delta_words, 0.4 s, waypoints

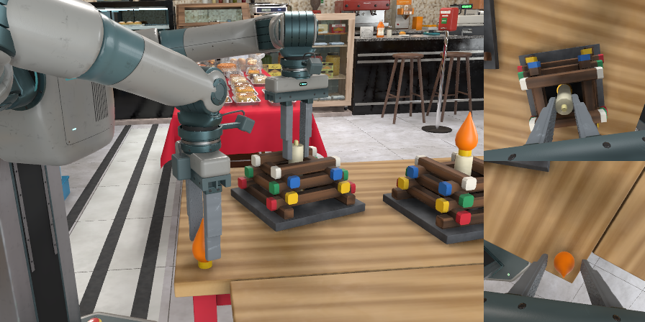R -71 368 717, -1 100 0, 43 1 -90, 66. L 111 293 987, 0 100 0, -90 0 -43, 31. Base. Camera 1213, -1 30 95, 100 2 0

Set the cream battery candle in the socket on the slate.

R left 1 down 14 away 1 tipaway 0 L left 1 down 8 away 1 tipaway 0 close 10 B500500500
